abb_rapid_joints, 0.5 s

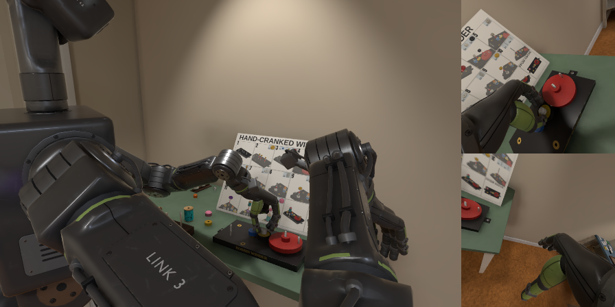R joints 40 76 -29 125 64 -79 42, 433 -332 967, -1 0 -100, 100 1 -1, 96, tips 15 -12 123, 21 106 124, 4 106 125, -13 107 122, -28 104 102. L joints 51 15 -60 104 21 -94 57, 498 0 858, 1 0 -100, -99 11 -1, 23, tips 15 -28 125, 24 -66 125, 6 -66 125, -10 -42 63, -21 -39 57. Torso joints 380. Base. Camera 17 -589 1264, 52 82 -24, 85 -53 -1
T_ROB_R: MoveAbsJ [40.3,75.8,-28.8,125.4,63.7,-78.8,41.8], vmax, fine, tool0;
T_ROB_R: g_MoveTo 96.0;
T_ROB_R: Set_thumb [15.0,-12.1,123.1];
T_ROB_R: Set_index [21.1,105.7,124.2];
T_ROB_R: Set_middle [4.0,106.4,125.3];
T_ROB_R: Set_ring [-12.5,106.7,121.6];
T_ROB_R: Set_little [-28.1,104.4,102.2];
T_ROB_L: MoveAbsJ [51.4,14.9,-60.4,103.5,21.4,-93.6,57.4], vmax, fine, tool0;
T_ROB_L: g_MoveTo 23.0;
T_ROB_L: Set_thumb [14.9,-27.7,124.6];
T_ROB_L: Set_index [24.2,-65.9,125.4];
T_ROB_L: Set_middle [6.1,-65.5,125.2];
T_ROB_L: Set_ring [-9.8,-41.6,62.6];
T_ROB_L: Set_little [-21.4,-39.3,56.7];
Set_torso [380.2];
Set_base [0.0,0.0,0.0];

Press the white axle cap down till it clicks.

T_ROB_R: Set_thumb [14.9,-12.0,123.1];
T_ROB_R: Set_index [21.1,105.6,124.3];
T_ROB_R: Set_ring [-12.6,106.7,121.6];
T_ROB_R: Set_little [-28.2,104.3,102.2];
T_ROB_L: MoveAbsJ [46.6,19.8,-64.8,114.4,3.5,-87.3,64.3], vmax, fine, tool0;
T_ROB_L: g_MoveTo 22.7;
T_ROB_L: Set_thumb [14.9,-28.2,124.8];
T_ROB_L: Set_index [24.2,-65.8,125.4];
T_ROB_L: Set_middle [6.1,-65.4,125.2];
T_ROB_L: Set_ring [-9.8,-40.4,64.9];
T_ROB_L: Set_little [-21.3,-39.1,58.5];
Set_base [0.0,0.1,0.0];
